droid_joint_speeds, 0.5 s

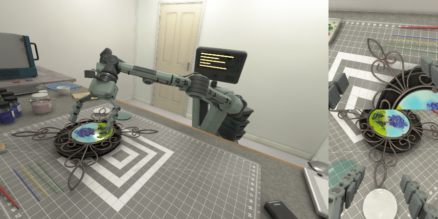R joints 94 22 -51 41 -80 95 -53, 742 -112 150, 14 69 -71, 98 -21 -1, 63. L joints 113 11 -111 41 -108 90 81, 804 276 143, 39 60 -70, 84 -55 0, 116. Torso joints 279. Camera 777 756 403, -41 -83 -39, -91 40 11

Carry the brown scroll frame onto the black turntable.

[0.00, 0.00, 0.00, 0.00, 0.00, 0.00, 0.00, 0.45, -0.01, -0.01, 0.00, -0.02, 0.00, -0.01, -0.01, 0.00, 0.000]
